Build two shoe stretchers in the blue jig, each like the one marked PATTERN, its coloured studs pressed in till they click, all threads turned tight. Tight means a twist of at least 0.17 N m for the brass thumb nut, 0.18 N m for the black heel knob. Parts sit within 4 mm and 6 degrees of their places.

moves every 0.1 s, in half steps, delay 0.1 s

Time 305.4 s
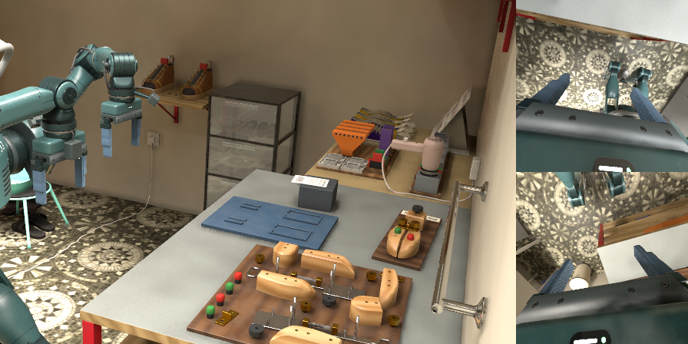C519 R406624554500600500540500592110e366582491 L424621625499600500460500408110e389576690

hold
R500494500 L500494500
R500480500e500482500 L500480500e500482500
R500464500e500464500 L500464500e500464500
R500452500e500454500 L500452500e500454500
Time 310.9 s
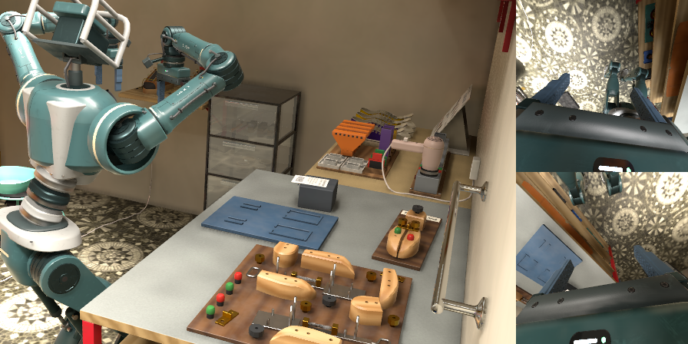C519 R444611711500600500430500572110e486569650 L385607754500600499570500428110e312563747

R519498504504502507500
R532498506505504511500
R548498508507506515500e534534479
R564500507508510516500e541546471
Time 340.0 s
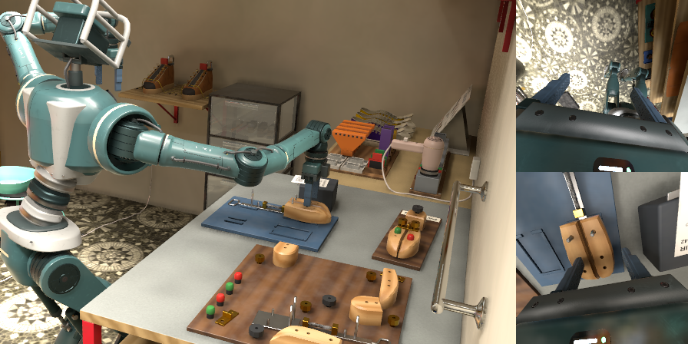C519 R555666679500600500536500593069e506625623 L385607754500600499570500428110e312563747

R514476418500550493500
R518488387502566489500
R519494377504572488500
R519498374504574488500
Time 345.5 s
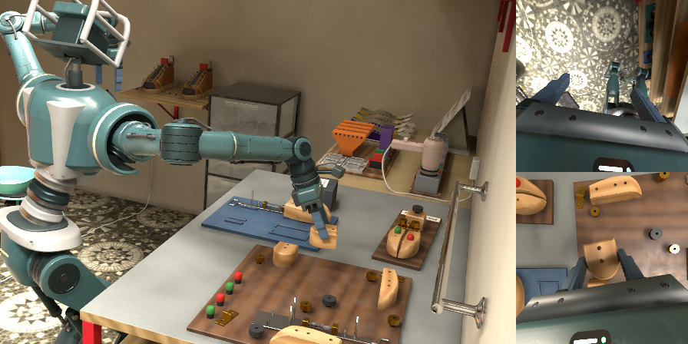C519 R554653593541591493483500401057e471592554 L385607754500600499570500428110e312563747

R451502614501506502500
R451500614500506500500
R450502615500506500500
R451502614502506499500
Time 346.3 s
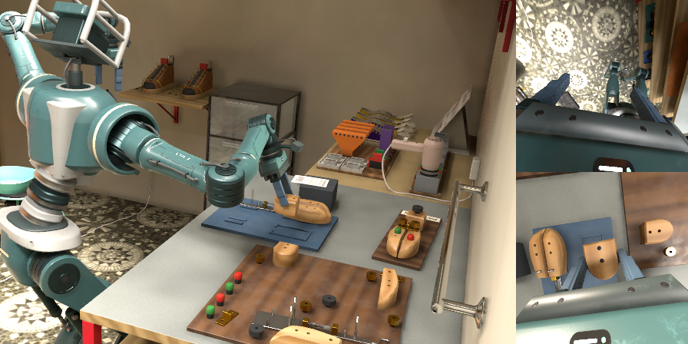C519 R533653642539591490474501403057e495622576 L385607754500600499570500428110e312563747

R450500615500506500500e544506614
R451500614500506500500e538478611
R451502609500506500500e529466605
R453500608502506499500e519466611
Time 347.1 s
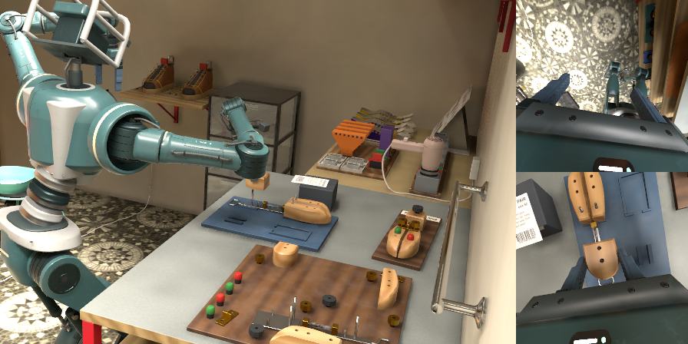C519 R513653686539591486466500406057e507618621 L385607754500600499570500428110e312563747

R497512507
hold
R500500500
hold
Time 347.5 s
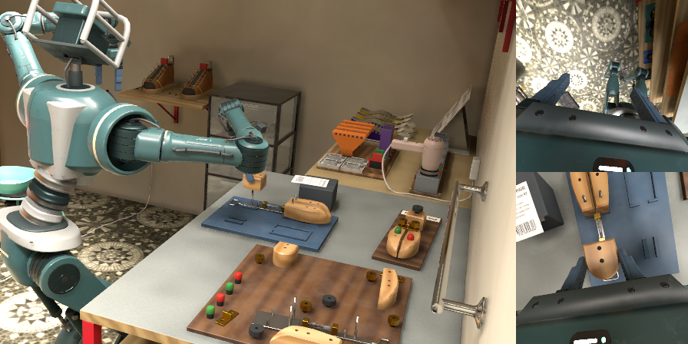C519 R512655689539591486466501406057e507617624 L385607754500600499570500428110e312563747

hold
R501502497
R500504496498500501500e501492497
R500508496e501488497
R500508500e501490497
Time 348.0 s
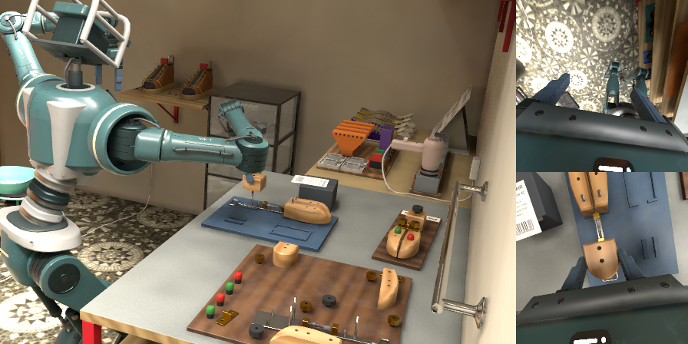C519 R512656689538591486466500406057e507616624 L385607754500600499570500428110e312563747

R500512500e501494497
R500514500e501492497
R500522500e501490497
R498530501e500486500 Le500500500
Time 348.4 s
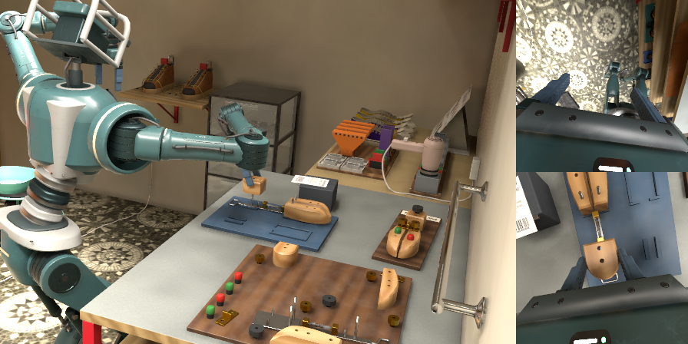C519 R512659689538591486466500406057e507615623 L385607754500600499570500428110e311563747

R500536500e501488502
R500536500
R500534500
R500532500
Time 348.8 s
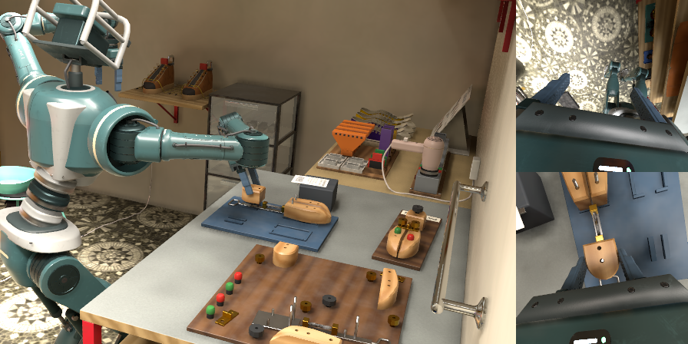C519 R511667689538591486466500406057e507613623 L385607754500600499570500428110e312564746

R500524500
R500512500
hold
hold
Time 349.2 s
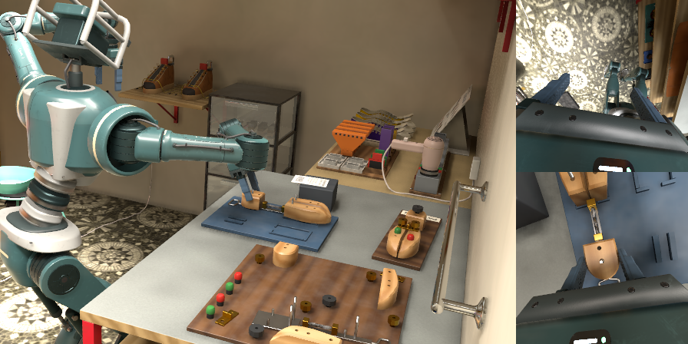C519 R512671689538591486466500406057e507615623 L385607754500600499570500428110e312564746

R500502500499500498510
R500502500499500498507
hold
hold
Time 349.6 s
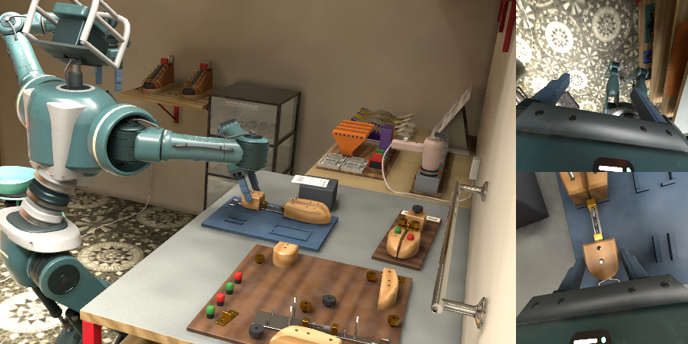C519 R512671689539591485466499406064e507615624 L385607754500600499570500428110e312564746

R500486500
R502464496
R519450478501502497500
R548448448498504497500
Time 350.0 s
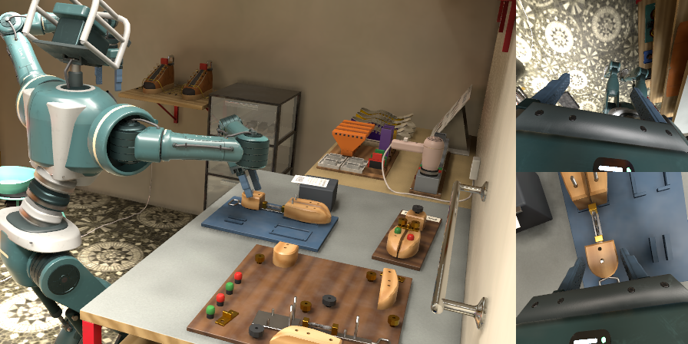C519 R512666688539591485466500406064e507614623 L385607754500600499570500428110e312564746

R570460424497504495500
R581476411495506492500e495484418
R585490406495506492500
R590496403495506492500
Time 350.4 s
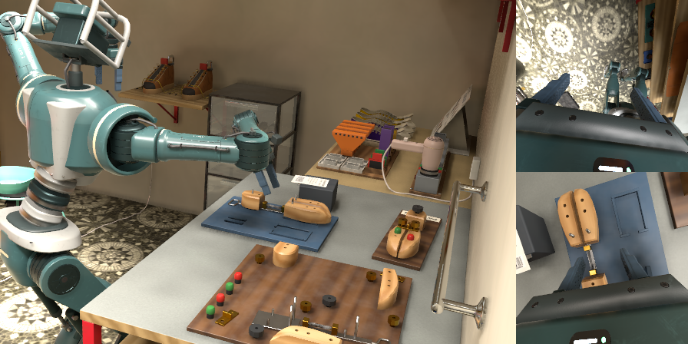C519 R527659672543588481462499407064e507610609 L385607754500600499570500428110e312563747

R588500404495504492500
R587498406494504490500
R586498405494506490500
R586498405496506490500
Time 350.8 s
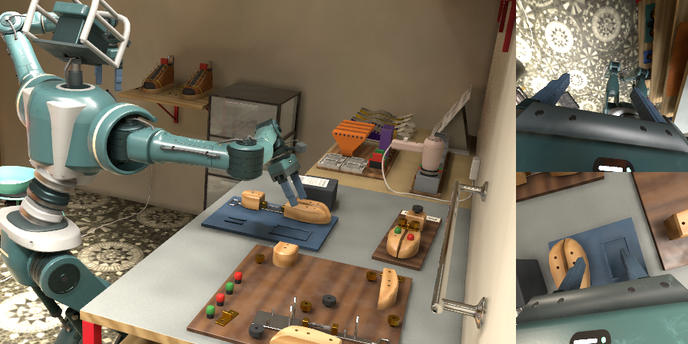C519 R546658652548585477459498409064e504610592 L385607754500600499570500428110e311563747

R586498405496504490500
R586498408495504489500
R586498408495504489500e487498468
R586498405495506492500e488496474
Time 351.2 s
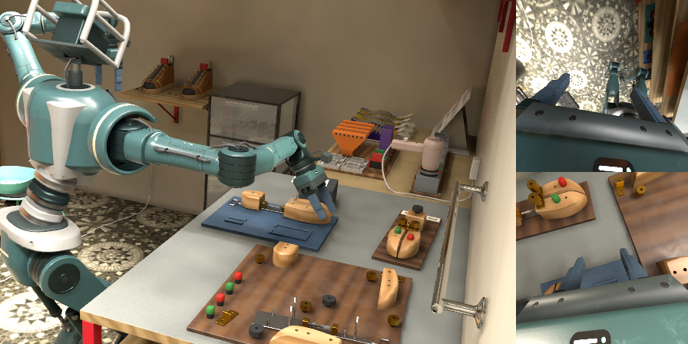C519 R565658631553580472455498411064e499611582 L385607754500600499570500428110e311563747

R586498405496504490500e493500481
R586500405496504490500e495504489
R586500408495504489500e499504498
R585502410495504489500e507502507
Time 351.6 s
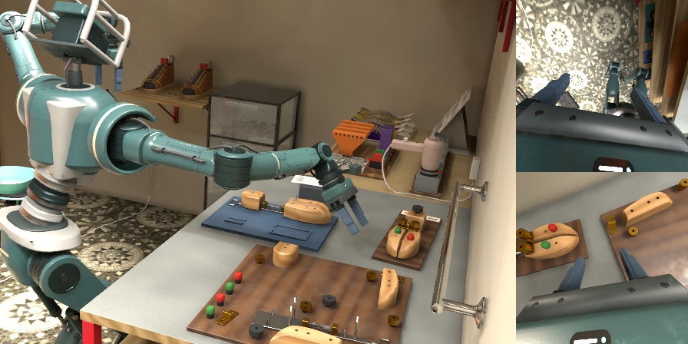C519 R584658611556576468452499412064e497611578 L385607754500600499570500428110e311563747

R578512417496504490500e510502515
R565522430497504492500
R547530451498502494500
R528532473
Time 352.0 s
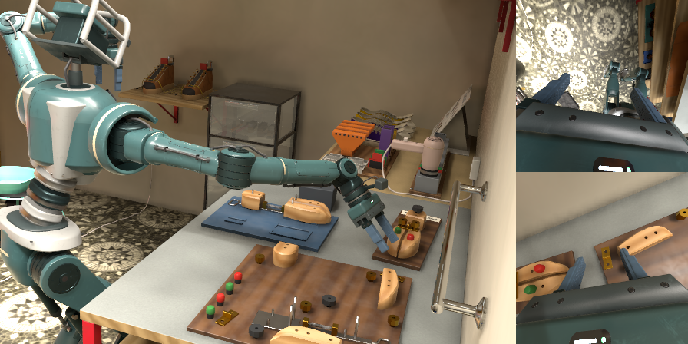C519 R599661594560572464449499414064e498612581 L385607754500600499570500428110e311563747

R512526492501500497500
hold
R501504502
hold
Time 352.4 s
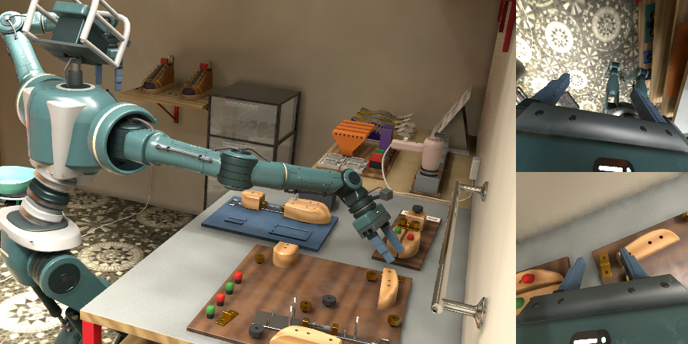C519 R602666591561571464449500414064e500614583 L385607754500600499570500428110e311563747

hold
R499500503500500500464
hold
hold
hold
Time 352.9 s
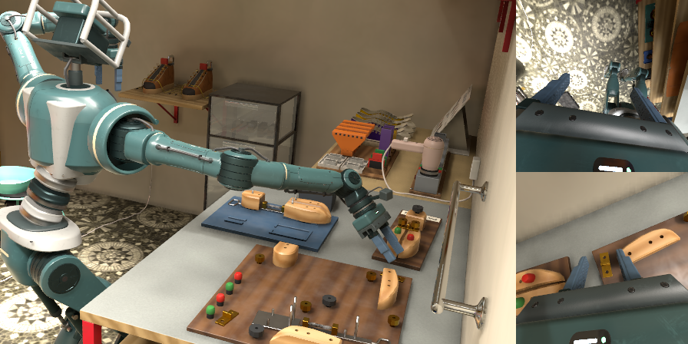C519 R602666592561571464449500414047e500614583 L385607754500600499570500428110e311563747

hold
hold
hold
hold
R502508499503500505500
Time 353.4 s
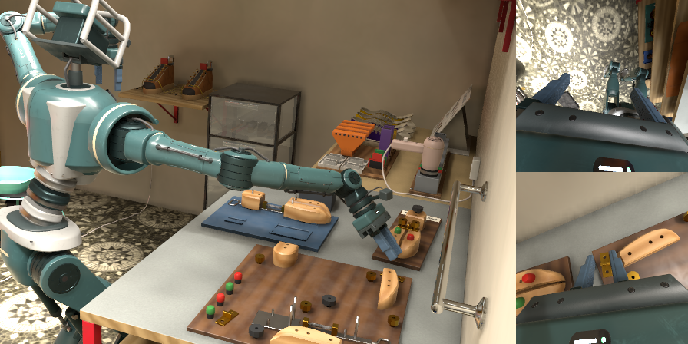C519 R602666592561571464449500414028e500614583 L385607754500600499570500428110e312563747

R504524500508502512500
R503540501509502518500
R499550503511500521500
R498548501510500515500
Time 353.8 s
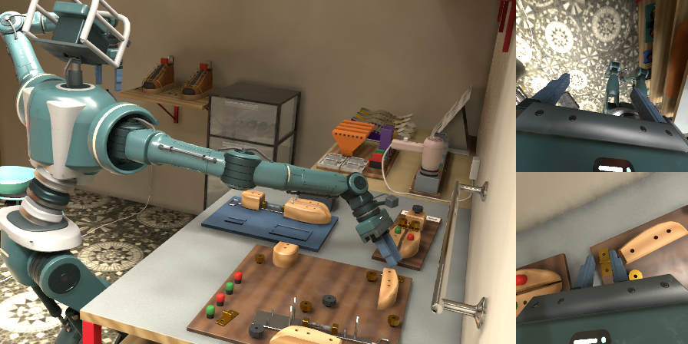C519 R602672592553578468448500414028e501615587 L385607754500600499570500428110e311563747

R498536501504500507500
R499522498
hold
hold
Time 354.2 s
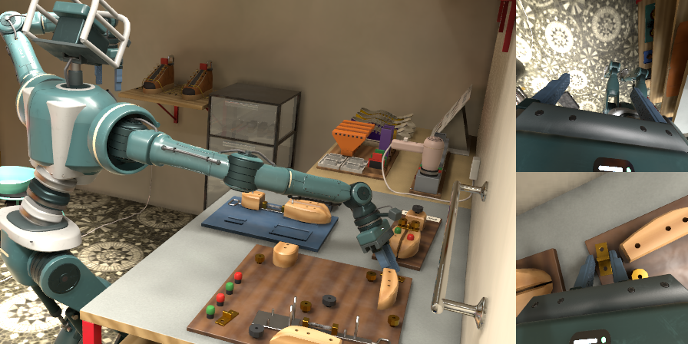C519 R602679592549582470449500414028e503618592 L385607754500600499570500428110e311563747

hold
R500500500
R500500500500500500482
hold
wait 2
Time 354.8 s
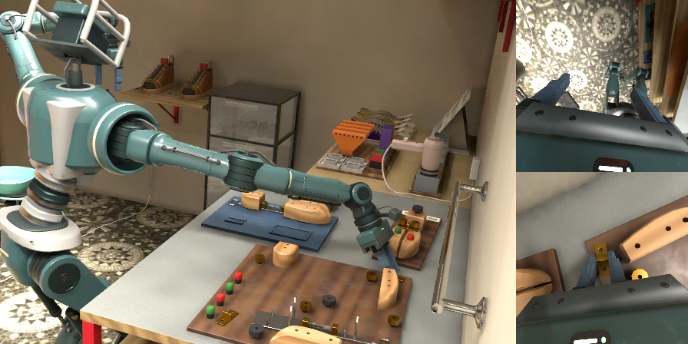C519 R602678592549582470449500414022e503618592 L385607754500600499570500428110e311563747

R500496500
R498476501497496502500
R496452505494488506500
R484428524493474512500
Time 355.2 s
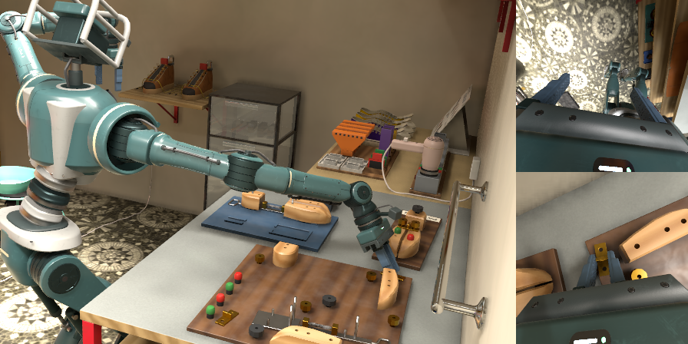C519 R602677592549582470450499414021e503617592 L385607754500600499570500428110e311563747

R470416545492460517500
R452432573495450522500
R435456596501444523500
R427480608504440521500
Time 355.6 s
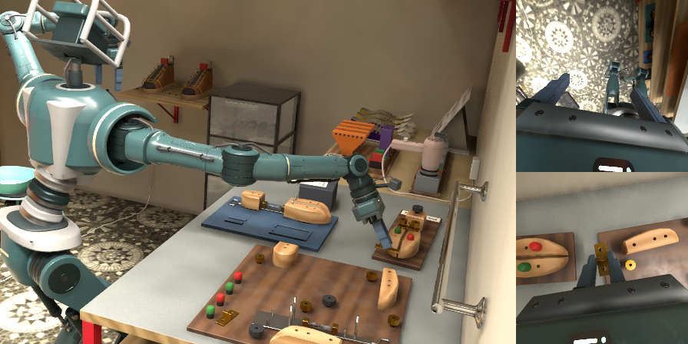C519 R596661601547586479475490404021e500611584 L385607754500600499570500428110e312563747

R423494610507440519500
R424502615510438515500
R424504615510438512500
R422502616512438507500
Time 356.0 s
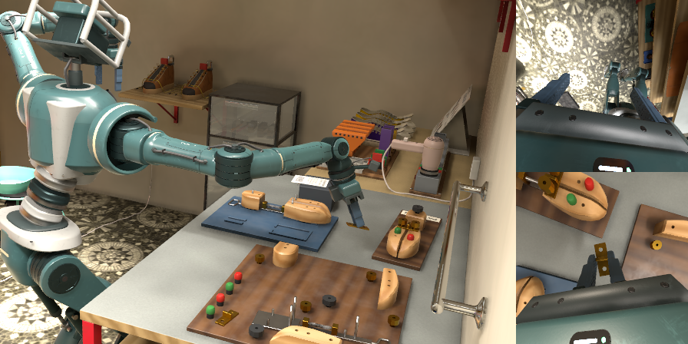C519 R580658624540592502520493402021e497611579 L385607754500600499570500428110e312563747

R423502613512438504500e496496493 Le499500498
R423502613514438500500e499496498
R423500613517438496500e502500503
R423500613517440494500
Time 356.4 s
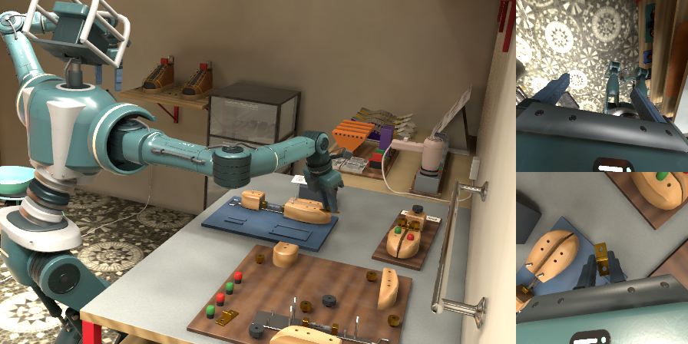C519 R563658648532591526562501421021e496610577 L385607754500600499570500428110e312563746

R427500608518444491500
R433500600517448489500
R444500580514458489500
R464508551511474491500
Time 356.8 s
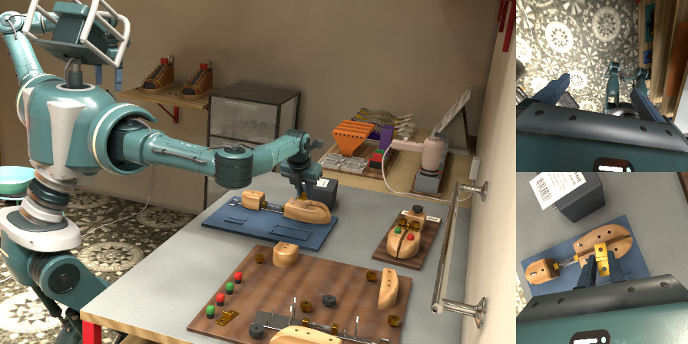C519 R548658671522585548589503454021e498611579 L385607754500600499570500428110e312563746

R483516525507488496500
R494514509502496499500
hold
hold
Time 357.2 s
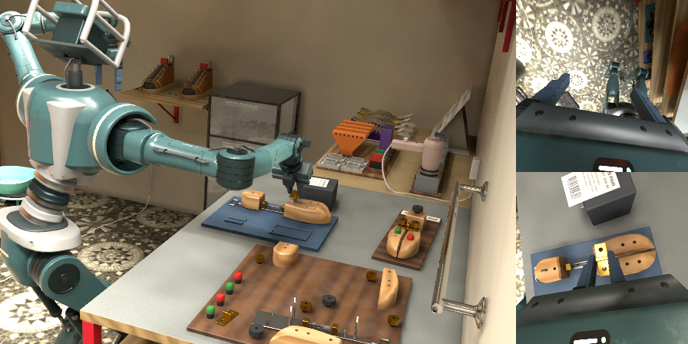C519 R542660678519582555594501465021e498613580 L385607754500600499570500428110e312563746

hold
R501500502
R500502504502498499500
R500508504
R501514502500500500500
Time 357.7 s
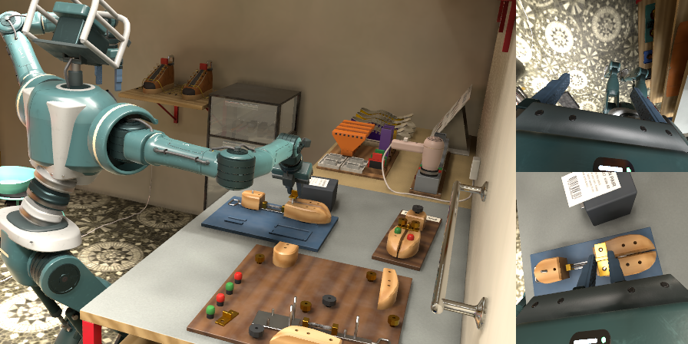C519 R542660679519581555594501466021e498613581 L385607754500600499570500428110e312563746

R500520500
R499522498
R499518498
R500510500
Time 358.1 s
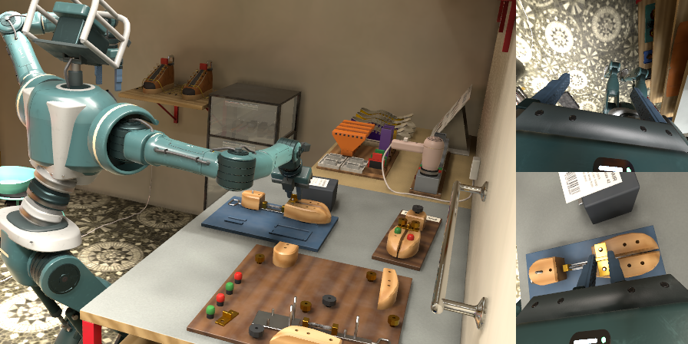C519 R542664679519581555594501466021e499613581 L385607754500600499570500428110e312563746

R500504500
hold
hold
R500502500500500500514
hold
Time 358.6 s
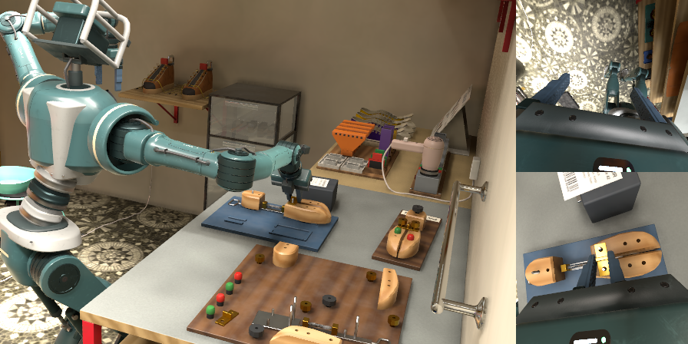C519 R542665679519581555594501466021e499614581 L385607754500600499570500428110e312563746

hold
hold
R500486500
R500464500
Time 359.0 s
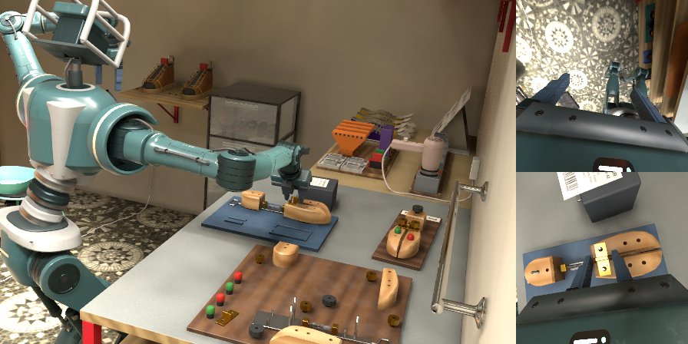C519 R542665679519581555594501466035e499614581 L385607754500600499570500428110e312563746

R510456479498508504500
R530464439494520509500
R546478404491530513500
R554490387490534514500
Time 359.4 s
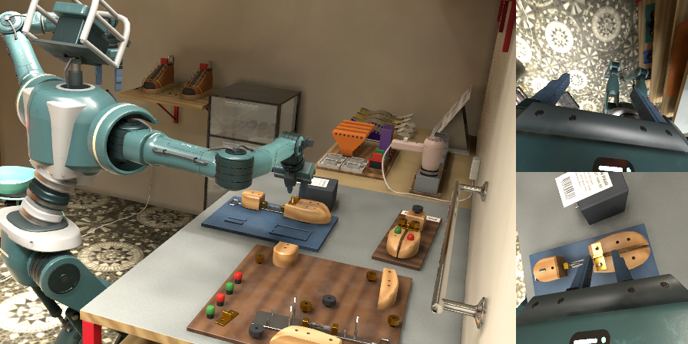C519 R545658673520583552591503460035e497612578 L385607755500600499570500428110e312563746

R555498385489536512500
R555502385489538512500
R553502386489538509500
R555502382489538509500
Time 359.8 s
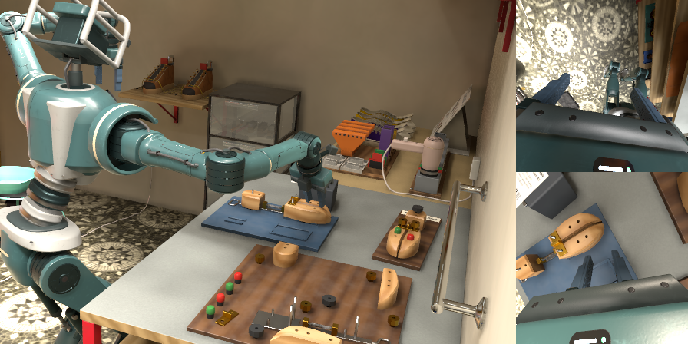C519 R557657649524589540577507437035e493612571 L385607754500600499570500428110e312563746

R555502385490538506500
R555502382490538506500
R555500385490538504500
R555500385490538504500
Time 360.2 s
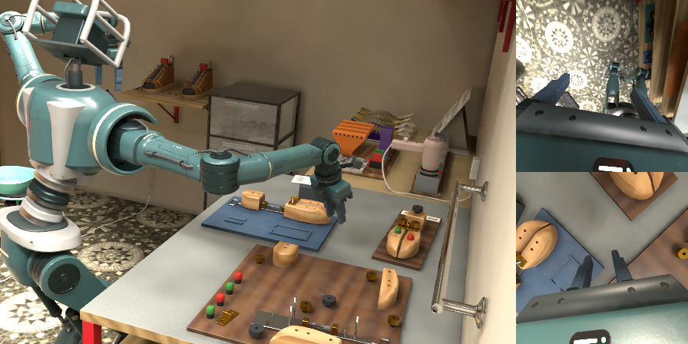C519 R569657624528592526556506417035e490611568 L385607754500600499570500428110e312563746

R555506385491540501500
R552512389492538498500
R547522399492536498500e511496514
R538534419494530499500e513496517 Le499496503
